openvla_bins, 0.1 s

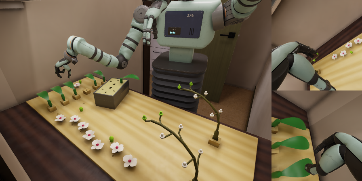R -393 -77 825, -5 79 61, -100 0 -8, 19, tips 13 17 104, 13 60 105, 5 37 62. L 52 -175 505, 3 87 49, 41 -46 79, 81, tips 13 10 103, 18 -89 104, 3 -89 105. Base. Camera 474, -3 -87 -49

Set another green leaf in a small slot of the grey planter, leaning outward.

128 129 126 127 117 119 32 127 118 130 127 137 130 129 128 130 128 128 128 128 128 128 255 128 128 128 128 128 128 128 128 128 128 128 128
